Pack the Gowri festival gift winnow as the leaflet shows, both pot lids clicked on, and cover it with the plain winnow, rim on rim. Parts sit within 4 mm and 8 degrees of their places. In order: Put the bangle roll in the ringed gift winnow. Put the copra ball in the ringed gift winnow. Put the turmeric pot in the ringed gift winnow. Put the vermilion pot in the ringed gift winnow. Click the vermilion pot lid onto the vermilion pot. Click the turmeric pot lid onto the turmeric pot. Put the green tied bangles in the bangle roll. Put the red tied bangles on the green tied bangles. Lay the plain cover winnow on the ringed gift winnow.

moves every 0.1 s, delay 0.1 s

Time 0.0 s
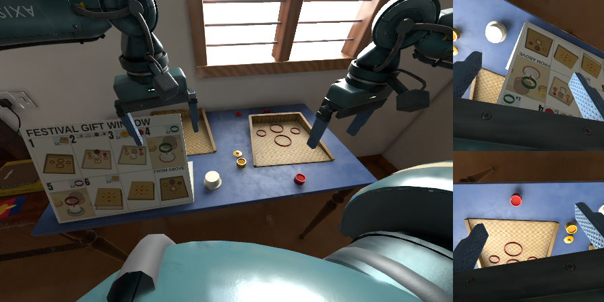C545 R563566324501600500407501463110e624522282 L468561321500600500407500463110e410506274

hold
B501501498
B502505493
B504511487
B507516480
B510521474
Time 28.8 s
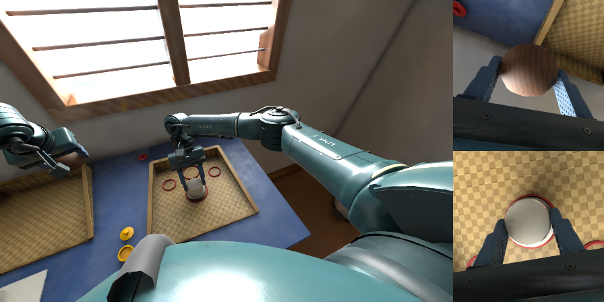C545 R475626329521587455409500459052e531560327 L388592329470586540420500440065e375525240

R500507501500500500518
hold
hold
hold
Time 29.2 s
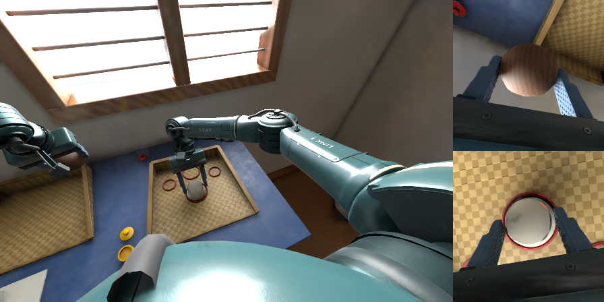C545 R475628329521587455409500458070e531562326 L388592329470586540420500440065e375525240

R500498499
R499489497
R496479493501500500500
R490474485505497502500
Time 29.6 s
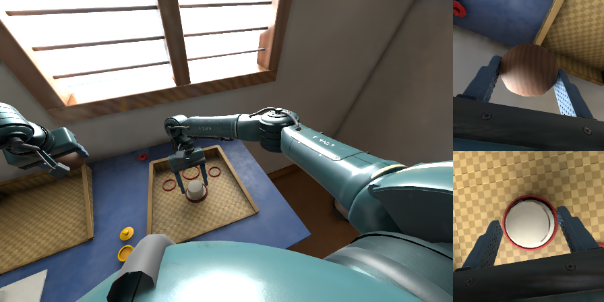C545 R475625328521587455409500459070e531561327 L388592329470586540420500440065e375525240

R483475476509494504500
R479481470512492506500
R477488467513491507500
R476493466513491508500
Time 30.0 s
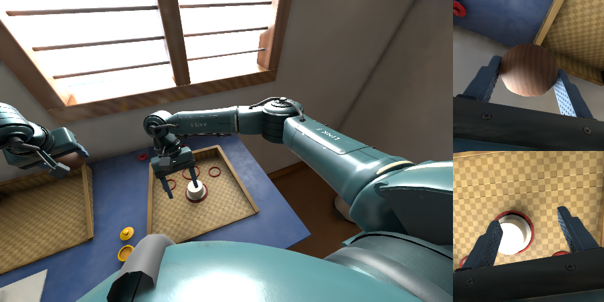C545 R467616318518594469413500450070e532556328 L388592329470586540420500440065e375525241

R476496467512491508500
R476499468512491508500
R476500468512491509500
R477500469512491510500
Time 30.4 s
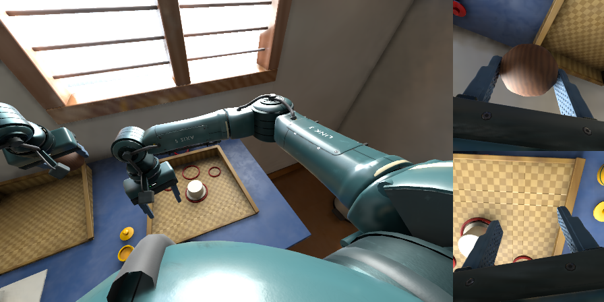C545 R457615304509599489421501439070e525553327 L388592329470586540420500440065e375525241

R478501471511491510500
R478502472511491510500
R478502472511491511500
R478502473510491511500
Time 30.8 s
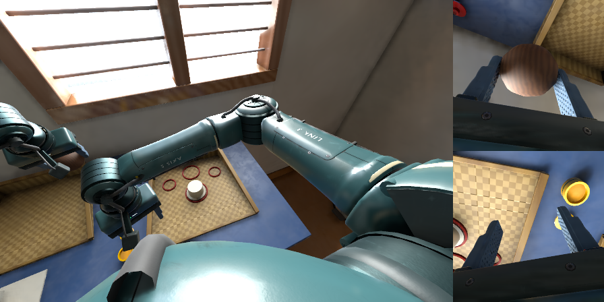C545 R447615291494600506430500429070e517551323 L388592329470586540420500440065e375525241

R479504474510492511500
R480508476509492511500
R483511478508492511500
R490508486505495507500
